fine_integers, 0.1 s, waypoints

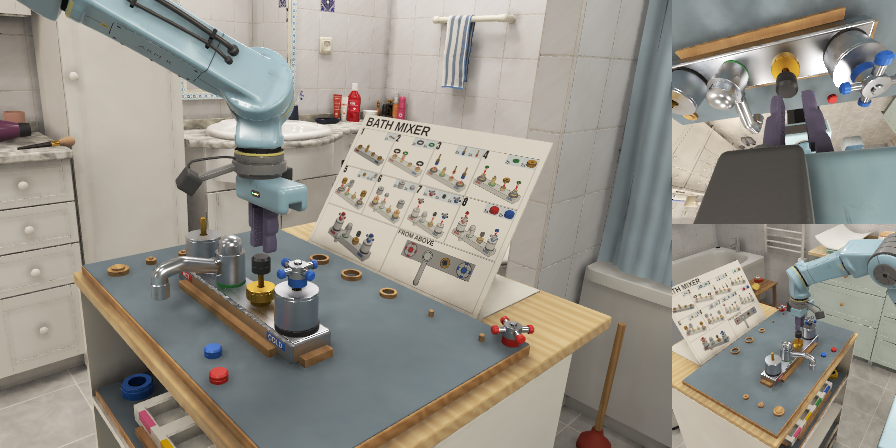R 562 19 943, 0 0 -100, -1 -100 0, 18. Base. Camera 188 -541 1179, 64 70 -30, 75 -66 4
56213,1862,94256,31415,-92,-21,1838,0,0,0

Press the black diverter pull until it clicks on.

56274,1254,93689,31442,-102,60,1838,74,0,0
